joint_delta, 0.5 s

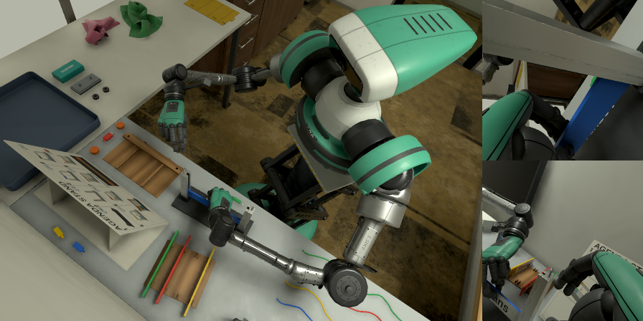R joints 23 35 -4 107 94 -76 -34, 466 -142 216, 0 54 -84, 46 75 48, 36, tips 15 22 125, 23 72 126, 6 72 125, -10 40 66, -21 39 59. L joints 52 41 -62 97 105 -68 -112, 419 23 76, 28 -44 -85, 79 61 -6, 0, tips 15 -39 124, 24 -53 125, 6 -54 125, -10 -43 56, -22 -41 51. Torso joints 284. Base. Camera 613 360 990, -33 -43 -84, -91 39 16

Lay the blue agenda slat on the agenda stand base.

R500500500501500500500501t500500500i500500500m500500500r500500500l500500500 L505511507523497508534505t500502500i500497500m500497500r500501500l500500500 B500500500
